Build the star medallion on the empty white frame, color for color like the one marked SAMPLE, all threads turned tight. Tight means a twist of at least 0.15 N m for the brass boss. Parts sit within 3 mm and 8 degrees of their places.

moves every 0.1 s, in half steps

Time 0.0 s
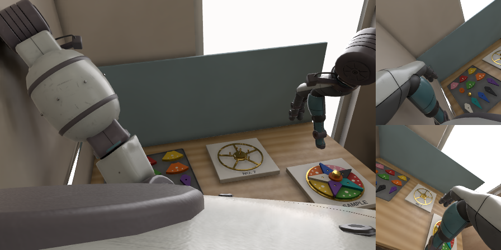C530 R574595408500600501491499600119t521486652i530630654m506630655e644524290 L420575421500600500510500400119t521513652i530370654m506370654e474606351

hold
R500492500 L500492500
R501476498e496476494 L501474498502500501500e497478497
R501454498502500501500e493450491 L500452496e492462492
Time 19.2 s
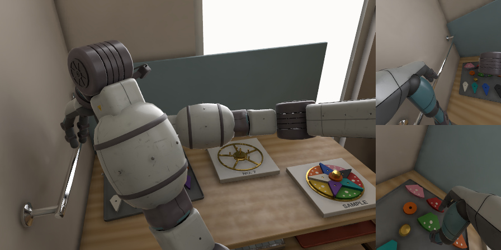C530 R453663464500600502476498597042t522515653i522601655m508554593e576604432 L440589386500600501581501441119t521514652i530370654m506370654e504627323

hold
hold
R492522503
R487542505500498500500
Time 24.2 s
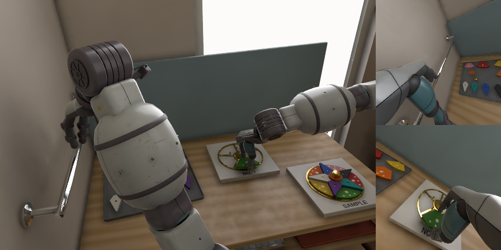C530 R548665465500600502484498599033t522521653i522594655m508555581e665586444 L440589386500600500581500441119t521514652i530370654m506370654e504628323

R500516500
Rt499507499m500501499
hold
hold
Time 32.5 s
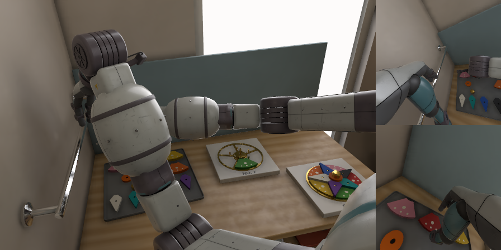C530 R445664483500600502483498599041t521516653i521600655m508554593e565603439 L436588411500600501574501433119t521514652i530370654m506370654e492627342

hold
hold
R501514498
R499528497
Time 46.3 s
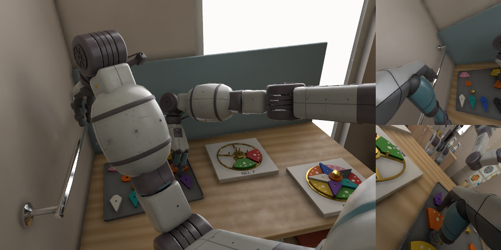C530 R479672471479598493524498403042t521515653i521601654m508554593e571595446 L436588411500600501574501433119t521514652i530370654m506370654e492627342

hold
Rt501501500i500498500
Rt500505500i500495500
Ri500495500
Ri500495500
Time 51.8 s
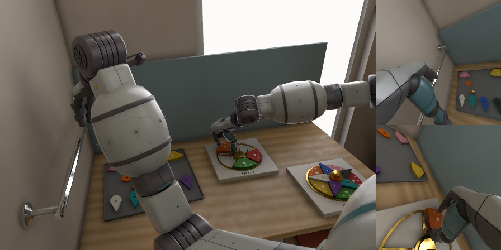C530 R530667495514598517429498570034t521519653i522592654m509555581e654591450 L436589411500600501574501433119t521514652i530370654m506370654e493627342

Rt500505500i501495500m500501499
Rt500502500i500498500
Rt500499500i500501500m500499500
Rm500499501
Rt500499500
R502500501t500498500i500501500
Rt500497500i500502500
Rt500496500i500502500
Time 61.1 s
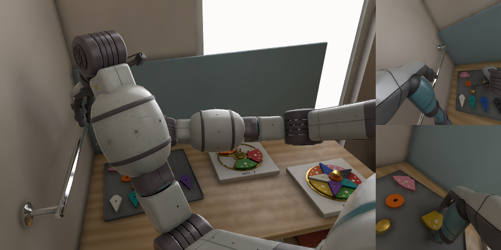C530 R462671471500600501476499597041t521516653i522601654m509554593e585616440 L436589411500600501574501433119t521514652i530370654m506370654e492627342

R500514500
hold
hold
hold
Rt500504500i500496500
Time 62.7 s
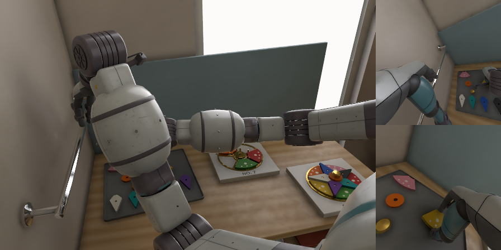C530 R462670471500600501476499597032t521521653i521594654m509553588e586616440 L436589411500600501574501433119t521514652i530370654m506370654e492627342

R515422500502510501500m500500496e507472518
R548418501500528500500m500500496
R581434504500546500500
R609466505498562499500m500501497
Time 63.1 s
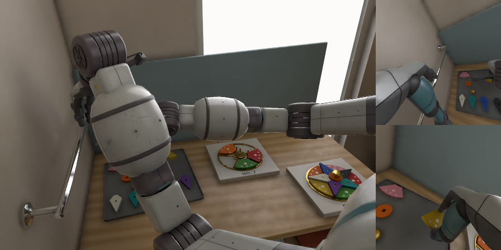C530 R468656472499600502488498599033t521521653i521594654m509554584e589612443 L436588411500600501574501433119t521514652i530370654m506370654e493627342

R609494505499564497500
R588502503499552497500e525516498
R565500501500540496500e516508498
R556500502500534496500e516496504
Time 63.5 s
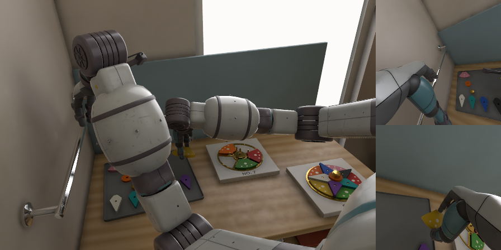C530 R489653472499600502529499596033t521521653i521594654m509554581e596616443 L436588411500600501574501433119t521514652i530370654m506370654e492627342

R556502502499536497500e521444537
R566502504501540498500e530388567
R578500507499544497500e531368570
R585500505497546497500e529382554
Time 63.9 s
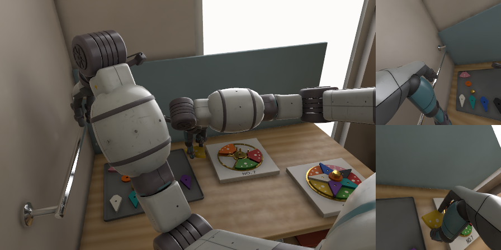C530 R502654473500600503554498584033t521521653i521594654m509554581e601599453 L436588411500600501574501433119t521514652i530370654m506370654e492627342

R598500505496556498500e534392543
R615502505498566499500e544402534
R603512507498562499500e540424523
R578530505497546497500e525452513
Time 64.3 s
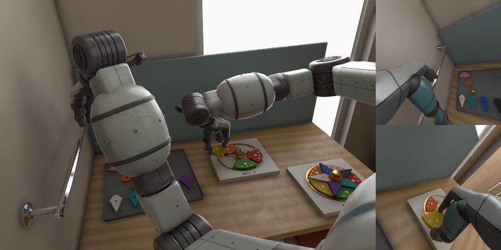C530 R522654474500600503583499556033t521521653i521594654m509554581e610580460 L436588411500600501574501433119t521514652i530370654m506370654e492627342

R545532502497526497500e508478506
R517516501e503490503
R502502501498504499500
hold
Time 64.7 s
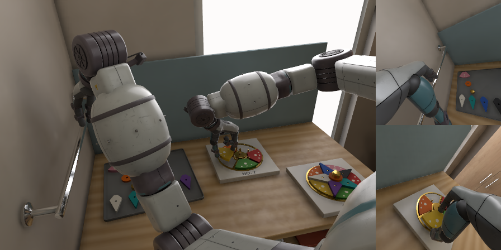C530 R528659474501600501589498546033t521521653i521594654m509554581e611577460 L436589411500600501574501433119t521514652i530370654m506370654e492627342

hold
hold
R500522496
R501542492
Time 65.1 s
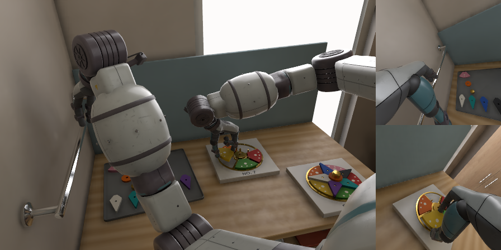C530 R528659474501600501589498546033t521521653i521594654m509554581e611577460 L436588411500600501574501433119t521514652i530370654m506370654e492627342

R500546494
R499530497
R500514500
hold
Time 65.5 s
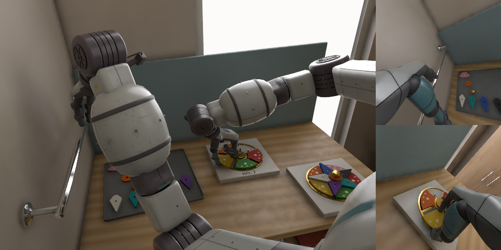C530 R528667473502600501589498546033t521521653i521594654m509554581e610581459 L436588411500600501574501433119t521514652i530370654m506370654e492627342

hold
hold
Rt500504500i501496500m500501499
Rt500501500i500499500m500501500
Rt500499500i500501500m500499500
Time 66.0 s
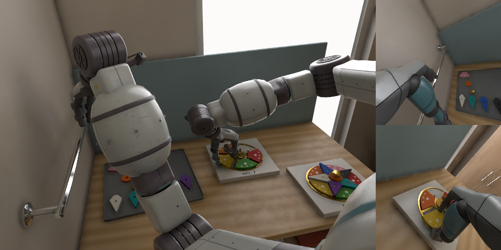C530 R528667473501600501589498546034t521520653i521595655m509555581e610581459 L436589411500600501574501433119t521514652i530370654m506370654e492627342

Rm500499501
Rt500499500i500501500
Rt500499500i500501500
Rt500496500i500503500
hold
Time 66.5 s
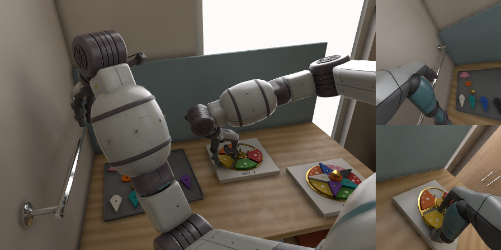C530 R528667473502600501589498546038t521517653i521597655m509554582e610581459 L436589411500600501574501433119t521514652i530370654m506370654e492627342

Rt500498500m500500503
Ri500501500m500500507
Ri500501500m500500508
Rm500500507
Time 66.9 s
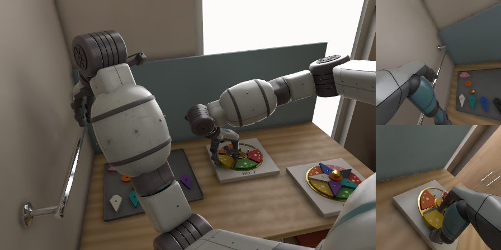C530 R528667473502600501589498546040t521516653i521599655m509554589e610581459 L436588411500600501574501433119t521514652i530370654m506370654e492627342

R498498499501500498500
R496494498504500491500m500500502
R496492498509500484500e459486500
R502494501508500486500m500500501e466476503
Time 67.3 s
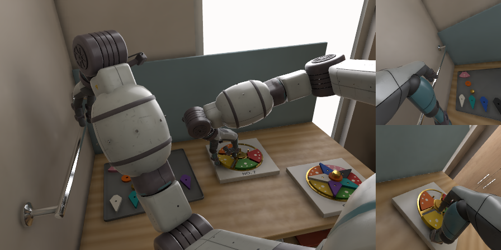C530 R528666473507600504589492546040t521516653i521599655m509554592e606580459 L436588411500600500574501433119t521514652i530370654m506370654e492627342

R509496504
R517502505e507488503
R519502506
R517498507
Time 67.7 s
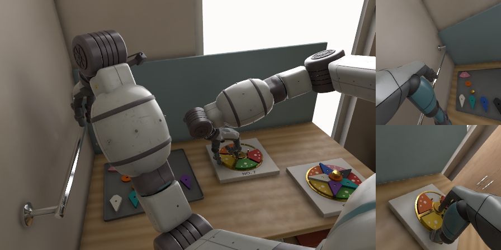C530 R531665474510599506588489545040t521516653i521599655m509554593e606577460 L436588411500600501574501433119t521514652i530370654m506370654e492627342

R513500505
R507502503
R504502502
Ri499504500
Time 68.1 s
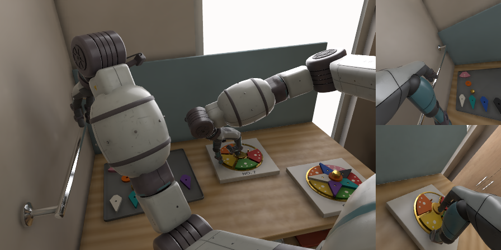C530 R532665475510599506588488546038t521516653i522596655m509554593e607577460 L436589411500600501574500433119t521514652i530370654m506370654e492627342

Ri499505500
hold
Ri499506500
R504498502i499507500
R500482500497502503500t500499500i499509500
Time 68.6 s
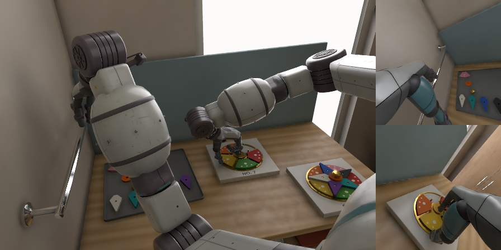C530 R532665475510599505588488546040t521516653i521598655m509554593e607577460 L436589411500600501574500433119t521514652i530370654m506370654e492627342

R494460500495500507500
R476438501495492513500i500506500
R451432497496482516500e503464508
R412454493499470513500i501497500e462472503
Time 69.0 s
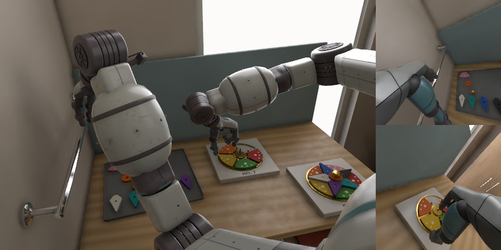C530 R525653474501600503585497553044t521515653i521606655m509554593e610572461 L436588411500600501574501433119t521514652i530370654m506370654e492627342

R380488491503458508500i501495500e425488497
R362508492505452504500e409500490
R360512493507450505500i500498500e410500486
R360508493505450509500e416498484
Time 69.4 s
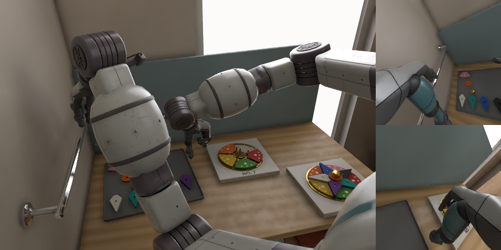C530 R501654473498600505566498575042t521515653i522601655m509554593e593570460 L435589411500600500574500433119t521514652i530370654m506370654e492627342

R362508492505450509500e421498482
R364510492505452509500e425500481
R364510492504452510500e429502479
R362510493504450510500e436502477
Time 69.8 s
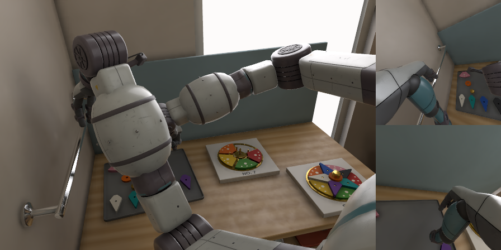C530 R470656471490599505534499594042t521515653i521601655m509554593e577570455 L436589411500600500574501433119t521514652i530370654m506370654e492628342

R362508493503450512500e437504475
R363512494502450512500e437508473
R363512494502450512500e437512469
R361508495502450512500e436512466
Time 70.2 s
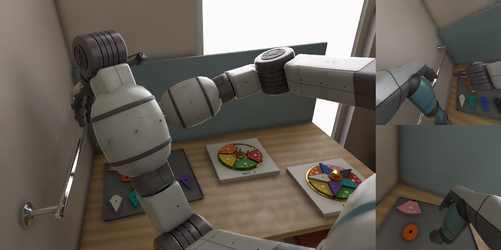C530 R441657469484599501499499600042t521515653i521601655m509554593e563571449 L436588411500600501574501433119t521514652i530370654m506370654e492627342

R368514494500454511500e436518462
R398534496500464511500e448528465
R432546497501476509500
R467536501
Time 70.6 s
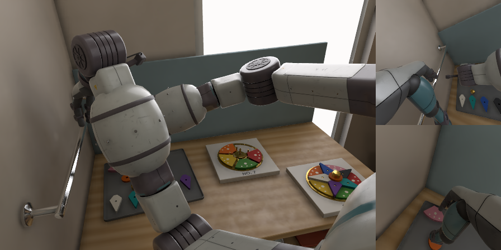C530 R422664468480598496477499597042t521515653i521601655m509554593e551575442 L436588411500600501574501433119t521514652i530370654m506370654e492627342

R491518501500496504500
hold
R502502501
R500504500500500500500
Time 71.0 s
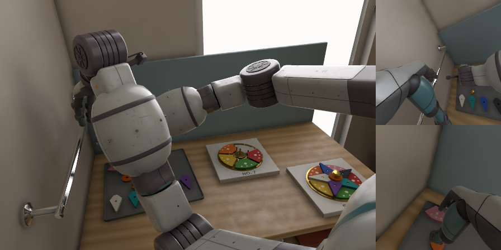C530 R422665468478598496476498597042t521515653i521601655m509554593e551577441 L436588411500600501574501433119t521514652i530370654m506370654e492627342

R498504499
R498502499498500499500
R498510499490500498500
R500518500482498497500
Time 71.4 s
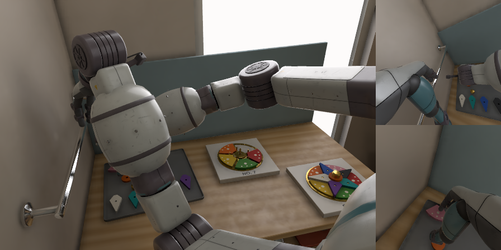C530 R421666468479598492476503597042t521515653i521601655m509554593e550578441 L436588411500600501574501433119t521514652i530370654m506370654e492627342

R500522500484498496500
R499520502
R497514501
R500510500
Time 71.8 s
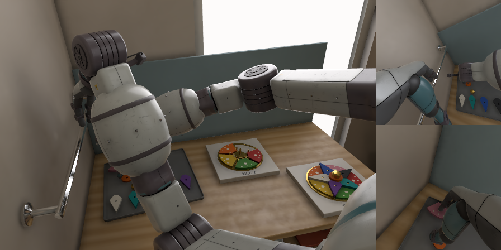C530 R421669468481597487475508597041t521515653i521600655m509554593e549580439 L436588411500600501574501433119t521514652i530370654m506370654e492627342

R502510496
R503510493
R505510483
R506510474
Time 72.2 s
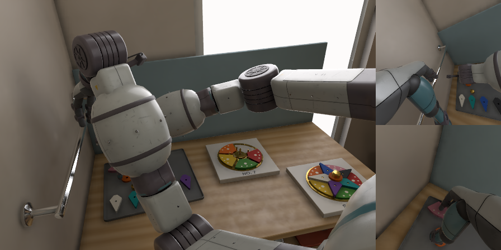C530 R422669466481597488475507597043t521515653i521604655m509554593e550580439 L436589411500600501574500433119t521514652i530370654m506370654e493627342

R508510477
R504508484i500496500
R502498496i500495500e500492504
R497488507498500499500e498486504
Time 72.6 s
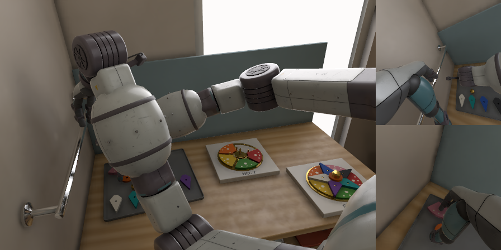C530 R422669464481597488475507597042t521515653i521601654m509554593e551580440 L436589411500600500574500433119t521514652i530370654m506370654e492628342

R493488527504500502500i500496500e496490500
R488492543509500504500i500499500
R489502545512500503500i500501500
R492508540510500502500i500502500
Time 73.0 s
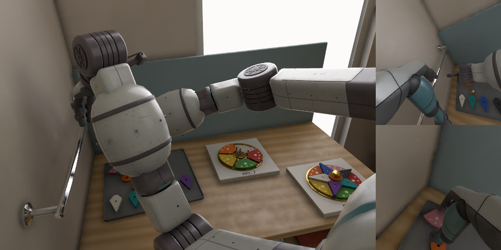C530 R421668471479598493475502597041t521515653i521599654m509554593e549579439 L436588411500600501574501433119t521514652i530370654m506370654e492627342

R493502527
R496502514504500502500
hold
hold
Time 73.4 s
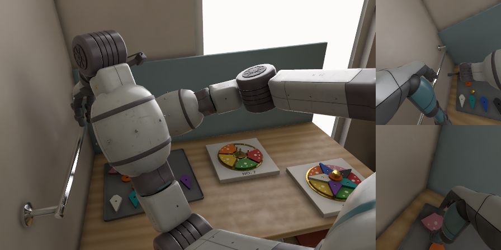C530 R419668475479598496475498597042t521515653i521600654m509554593e548580439 L436588411500600501574501433119t521514652i530370654m506370654e492627342

hold
hold
hold
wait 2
R501502498
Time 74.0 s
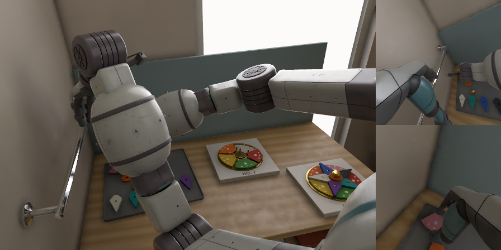C530 R420668474478598496475498597042t521515653i521600654m509554593e548580439 L436588411500600501574501433119t521514652i530370654m506370654e492627342

hold
hold
hold
R500500500500502500500
R501502498
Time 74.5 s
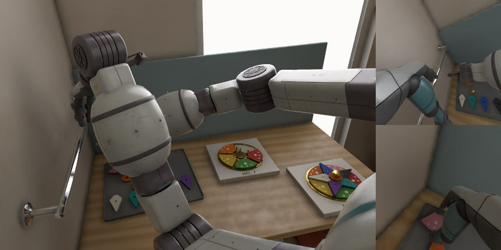C530 R420668474478598496476498597042t521515653i521600654m509554593e548580439 L436588411500600501574501433119t521514652i530370654m506370654e492627342

R501510498
R501520498
R500528500
R500526500
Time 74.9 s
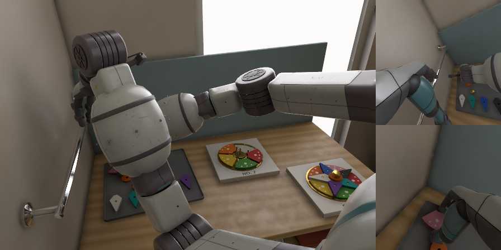C530 R420672474478598496476498597042t521515653i521600654m509554593e547582437 L436589411500600501574501433119t521514652i530370654m506370654e492627342

R500516500
Rt501500500
hold
hold
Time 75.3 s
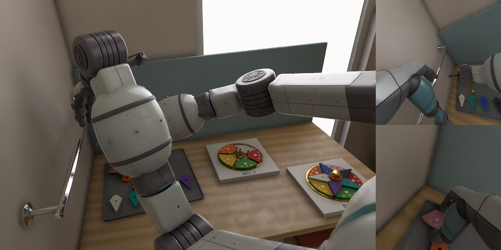C530 R420672474479598496476499597041t521516653i521600654m509554593e547583437 L436589411500600501574501433119t521514652i530370654m506370654e493627342

Rt500501500i500498500
Rt500505500i500495500
hold
Ri500495500
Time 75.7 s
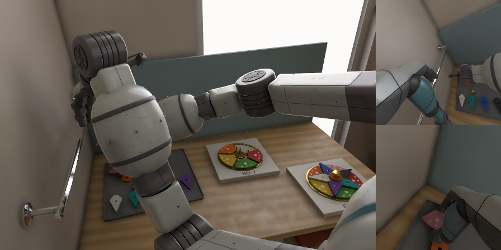C530 R420672474479598495476500597037t521517653i521596655m509554593e547583437 L436589411500600501574501433119t521514652i530370654m506370654e492628342

Ri500495500
Rt500504500i500495500
Rt500505500i500495500
Rt500501500i500499500
Rt500505500i500497500m500500499
Rt501507499i501495499m500499496
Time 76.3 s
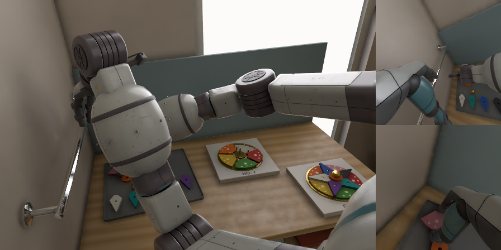C530 R420672474479598495476500597036t521517653i522592655m509554593e547583437 L436588411500600501574501433119t521514652i530370654m506370654e492627342

hold
R498504504t501508499i501495499m500500496
R498498504m500500496e497490501
R498492504m500500496
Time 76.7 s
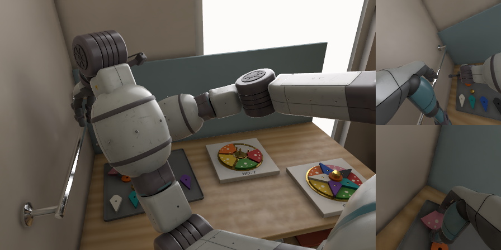C530 R420672474479598495476499597034t521517653i522591654m509553588e547582437 L436588411500600501574501433119t521514652i530370654m506370654e492628342

R499484502t500508500m500500496
R509464499500492500500
R522446500500482500500m500501497
R543448505500462500500
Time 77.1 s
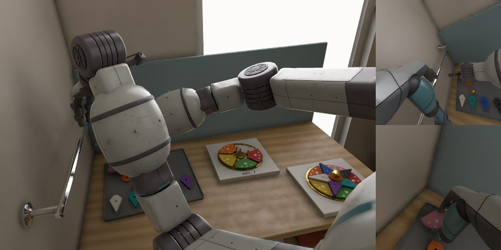C530 R421666474479598495470498596033t521519653i522592654m509554583e551578441 L436588411500600501574501433119t521514652i530370654m506370654e492627342

R561470504500444500500e600466562
R576492506498434499500i500494499m500501499e607474560
R574496505497434501500e599476548
R568500505496438500500e580474536
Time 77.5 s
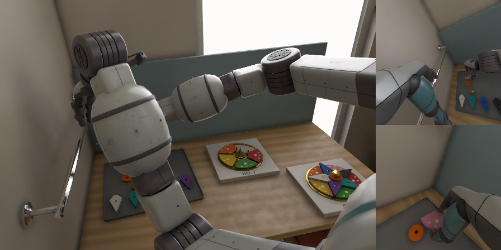C530 R435661475483598488434497576034t521519653i522592654m509555581e571572453 L436588411500600501574501433119t521514652i530370654m506370654e492627342

R560502502496444500500e561474526
R554500501496448500500
R551502502498450499500
R550500504498452499500
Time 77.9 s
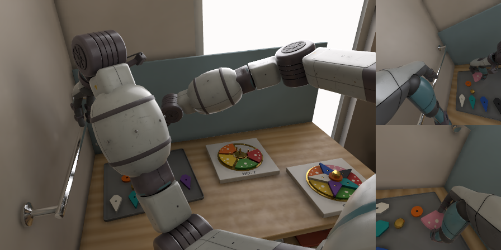C530 R445661475488598483413498550034t521519653i522592654m509555581e582569457 L436588411500600501574501433119t521514652i530370654m506370654e492627342

R551502502497450501500
R554498501497448501500e548568499
R558502501497446501500e542572494
R563506501497440501500
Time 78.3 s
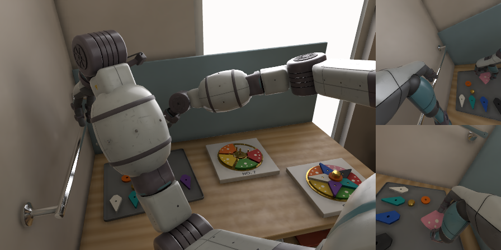C530 R457662475496598480401498513034t521519653i522592654m509555581e591579457 L436588411500600501574501433119t521514652i530370654m506370654e492627342

R564510503497438501500
R552528500498450499500
R535544500496466498500
R516536498496482498500
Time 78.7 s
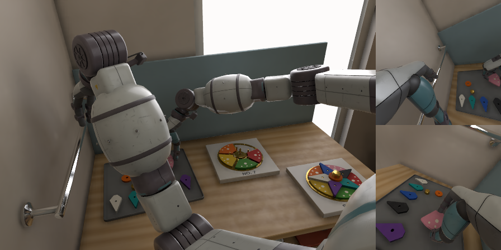C530 R468666475503598479402498478034t521519653i522592654m509555581e592587455 L436588411500600501574501433119t521514652i530370654m506370654e493627342

R506516500
hold
R501502498501500498500
hold
